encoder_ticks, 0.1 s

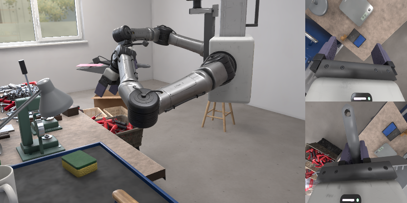R joints 106 13 -92 85 -58 101 64, 475 1 423, -30 -5 -95, -18 98 1, 22. L joints 66 56 -49 125 62 -102 -136, 498 291 366, 50 7 -87, -15 -98 -16, 94. Torso joints 309. Base. Camera -28 1369 660, 28 -92 -28, -96 -28 -3
3258,2198,1002,3013,1385,3198,2772,22,2795,2691,1492,3474,2749,884,501,94,309,0,0,2048

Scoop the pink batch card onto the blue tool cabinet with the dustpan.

3305,2172,1024,2989,1442,3198,2894,0,2795,2690,1492,3474,2749,884,501,94,309,0,0,2048
